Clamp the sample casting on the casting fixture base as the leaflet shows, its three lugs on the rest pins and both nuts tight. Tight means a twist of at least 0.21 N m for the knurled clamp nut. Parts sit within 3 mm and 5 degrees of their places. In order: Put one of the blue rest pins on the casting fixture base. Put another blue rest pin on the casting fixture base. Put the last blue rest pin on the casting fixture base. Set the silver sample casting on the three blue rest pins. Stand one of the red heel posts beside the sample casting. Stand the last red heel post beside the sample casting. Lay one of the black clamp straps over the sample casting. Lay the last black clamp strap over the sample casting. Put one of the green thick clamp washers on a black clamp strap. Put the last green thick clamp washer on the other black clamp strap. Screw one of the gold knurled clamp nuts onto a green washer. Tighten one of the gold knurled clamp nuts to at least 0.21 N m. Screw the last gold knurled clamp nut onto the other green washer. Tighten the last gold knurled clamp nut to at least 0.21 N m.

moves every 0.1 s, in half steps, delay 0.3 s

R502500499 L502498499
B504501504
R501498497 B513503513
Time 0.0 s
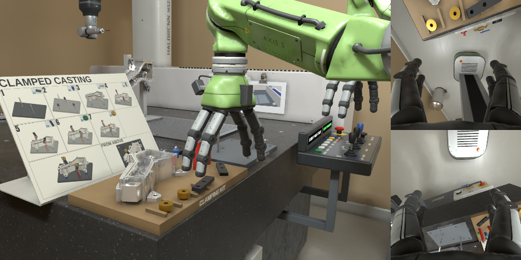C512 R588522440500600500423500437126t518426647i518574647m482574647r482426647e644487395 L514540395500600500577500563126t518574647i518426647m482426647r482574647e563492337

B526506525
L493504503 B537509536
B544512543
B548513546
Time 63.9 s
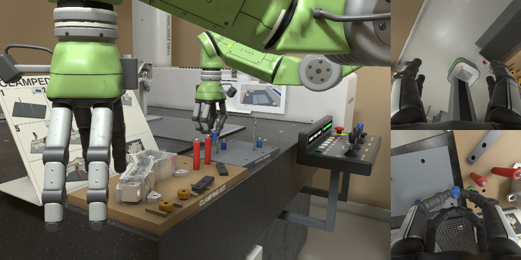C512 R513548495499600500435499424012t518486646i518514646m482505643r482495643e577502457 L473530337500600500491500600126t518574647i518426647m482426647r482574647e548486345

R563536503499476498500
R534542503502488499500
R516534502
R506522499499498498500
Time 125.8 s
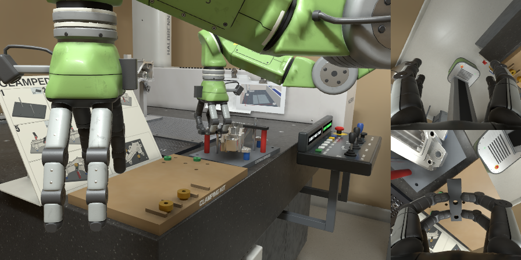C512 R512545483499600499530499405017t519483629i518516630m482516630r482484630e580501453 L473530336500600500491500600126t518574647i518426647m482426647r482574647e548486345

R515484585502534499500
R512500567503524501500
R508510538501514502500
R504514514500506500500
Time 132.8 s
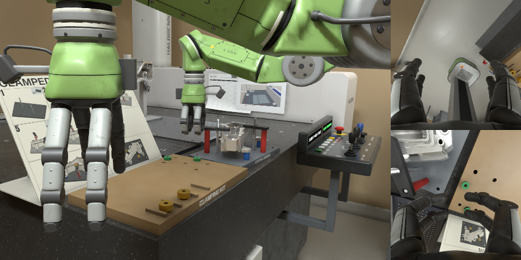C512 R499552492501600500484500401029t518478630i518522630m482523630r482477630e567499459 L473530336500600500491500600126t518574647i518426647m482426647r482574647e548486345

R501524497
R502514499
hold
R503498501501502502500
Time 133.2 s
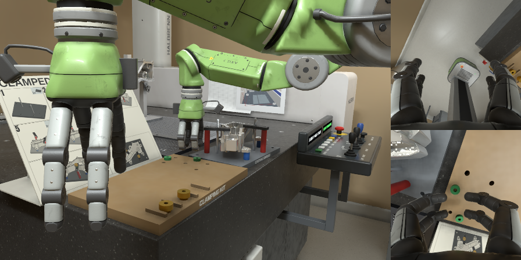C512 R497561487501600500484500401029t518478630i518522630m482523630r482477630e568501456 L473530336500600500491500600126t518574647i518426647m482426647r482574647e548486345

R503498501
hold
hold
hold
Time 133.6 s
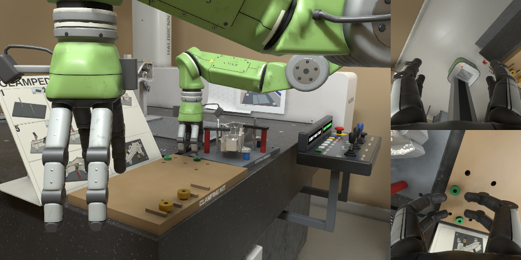C512 R497562487500600500483500401029t518478630i518522630m482523630r482477630e568502456 L473530336500600500491500600126t518574647i518426647m482426647r482574647e548486345

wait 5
R503498501
hold
hold
hold
R503506501
R503516501
R503524501
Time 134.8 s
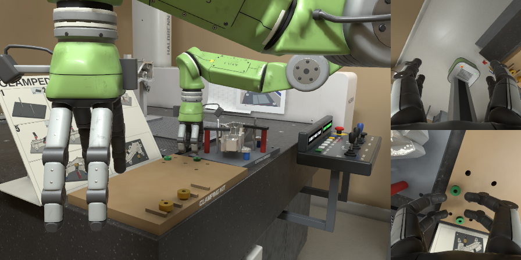C512 R497562487500600500483500401029t518478630i518522630m482523630r482477630e568502456 L473530336500600500491500600126t518574647i518426647m482426647r482574647e548486345

R503526501
R501522502
R502514499t500501500i500498500m500498500r500502500
R502506499t500507500i500492500m500492500r500508500
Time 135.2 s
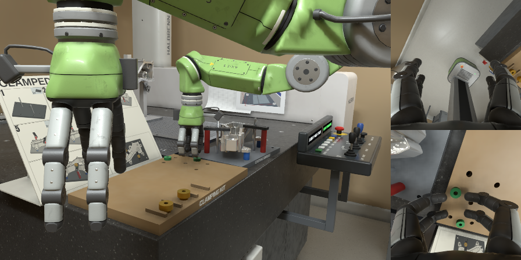C512 R498566487500600500483500401029t518478630i518522630m482523630r482477630e568502456 L473530336500600500491500600126t518574647i518426647m482426647r482574647e548486345

Rt500511500i500489500m500489500r500512500
Rt501500500i500499500m500499500r500501500
Rt500499499i500497498m500498498r500502498
Rt500500498i500496497m500499498r500501498
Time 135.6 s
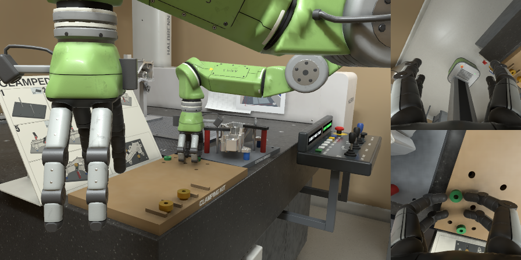C512 R497569487500600500483500401025t518480630i518520630m482520630r482479630e568502456 L473530336500600500491500600126t518574647i518426647m482426647r482574647e548486345

Rr500503498
R503500501t500504499i500495499m500496499r500504499
Rt500505499i500495499
Rm500497499
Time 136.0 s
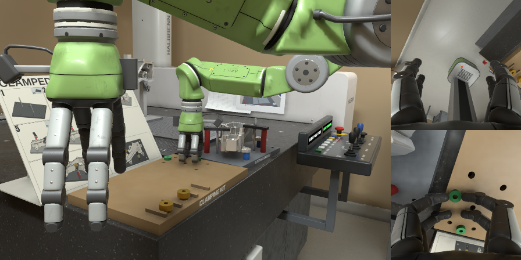C512 R497570487500600500483500401019t518482630i518516629m482515629r482485629e568503456 L473530336500600500491500600126t518574647i518426647m482426647r482574647e548486345

Ri500494498m500498500r500502500
hold
R502498499
R502494499
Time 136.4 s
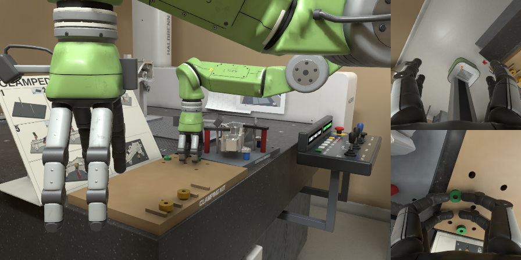C512 R497569487500600500483500401017t518483630i518516630m482512628r482488628e568503456 L473530336500600500491500600126t518574647i518426647m482426647r482574647e548486345

R502486499
R502476499
R503460501
R503442503500498500500
R508426509500492500500
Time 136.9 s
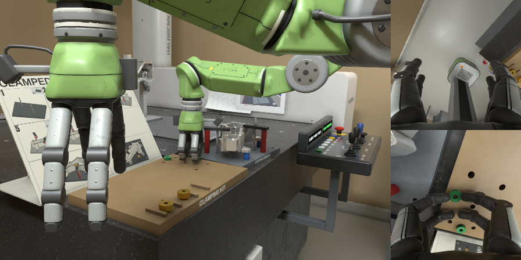C512 R497568487500600500483500401017t518483630i518516630m482511628r482489628e568502456 L473530336500600500491500600126t518574647i518426647m482426647r482574647e548486345

R520422520500482500500
R532428538500460500500
R543442553499438498500
R549456562499426498500
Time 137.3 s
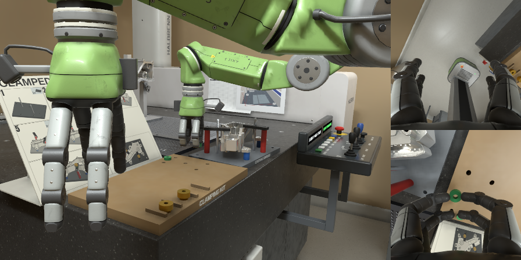C512 R498556488500600500486500401017t518483630i518516630m482511628r482490628e569501456 L473530336500600500491500600126t518574647i518426647m482426647r482574647e548486345

R550466565499424498500
R546476556501436497500
R536484543501452497500
R525494526502470499500
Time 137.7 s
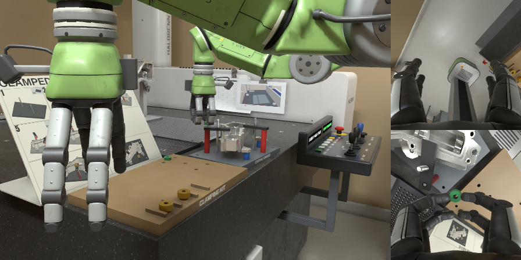C512 R508543500499600500534500406017t518483630i518516630m482511628r482490628e573496462 L473530336500600500491500600126t518574647i518426647m482426647r482574647e548486345

R514502516500484500500
R508506508
R503502501502498499500
hold
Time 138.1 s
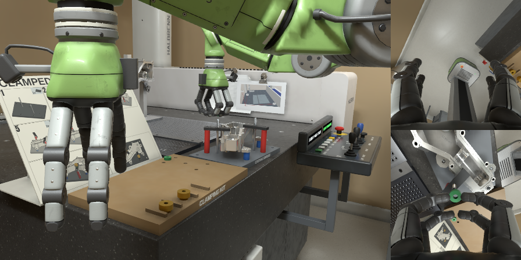C512 R514540508500600500561500420017t518483630i518516630m482511628r482490628e575494464 L473530337500600500491500600126t518574647i518426647m482426647r482574647e548486345

hold
hold
hold
hold
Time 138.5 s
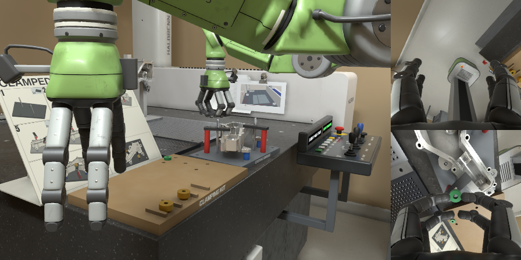C512 R514541509500600500563500423017t518483630i518516630m482511628r482490628e575494464 L473530337500600500491500600126t518574647i518426647m482426647r482574647e548486345

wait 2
R503502501
R503504501
R502506499498500501500
R502508499
R502508499
R502508499
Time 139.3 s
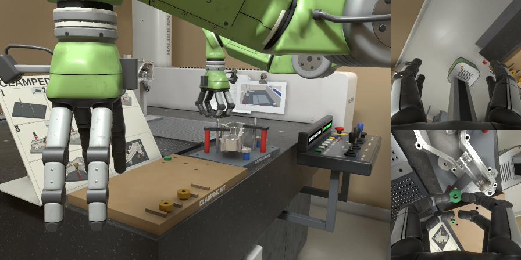C512 R514542509500600500563500422017t518483630i518516630m482511628r482490628e575495464 L473530336500600500491500600126t518574647i518426647m482426647r482574647e548486345

R502508499
R502508499
R502508499
R502510499
